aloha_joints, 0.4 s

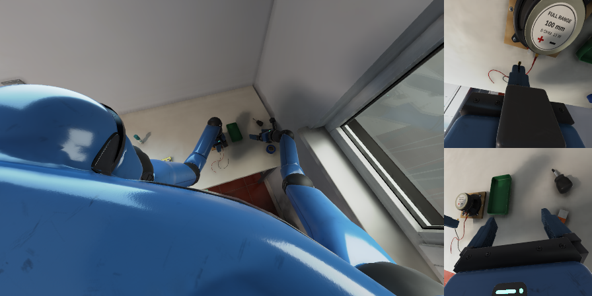R joints -11 32 41 46 -53 118, 652 23 105, 30 64 -71, 80 -57 -18, 94. L joints 5 12 73 8 -95 41, 470 217 55, -15 -15 -98, 72 -69 -1, 2. Torso joints 819. Camera 88 26 924, 41 18 -89, 40 -92 0
[0.083, 0.210, 1.281, 0.137, -1.659, 0.723, 0.02, -0.187, 0.556, 0.711, 0.803, -0.921, 2.065, 1.00, 0.819]

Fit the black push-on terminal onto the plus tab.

[0.085, 0.285, 1.142, 0.157, -1.639, 0.625, 0.00, -0.187, 0.553, 0.717, 0.801, -0.923, 2.067, 1.00, 0.819]
